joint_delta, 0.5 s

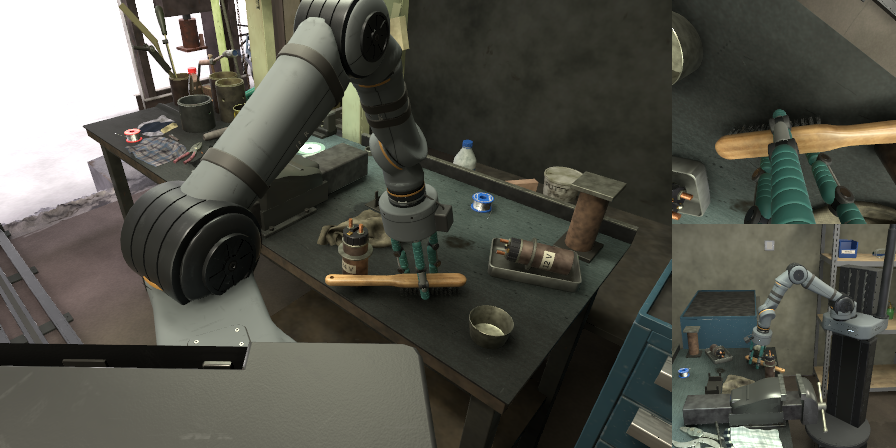R joints -24 61 50 102 -30 23 127, 527 -229 21, 5 -22 -97, -53 82 -21, 44. Torso joints 760. Base. Camera -162 -91 599, 84 3 -54, 3 -100 -1

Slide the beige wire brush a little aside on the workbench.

R545448484511540486380489 B500500500
